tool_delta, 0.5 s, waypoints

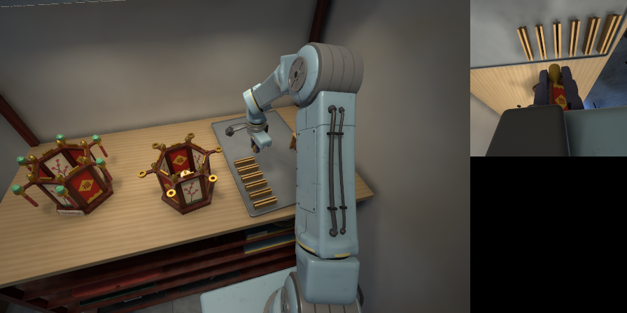R 70 576 612, 0 100 0, 42 0 -91, 19. Base. Camera 748, 0 72 69, 100 0 0

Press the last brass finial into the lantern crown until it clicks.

R369469447500500500481
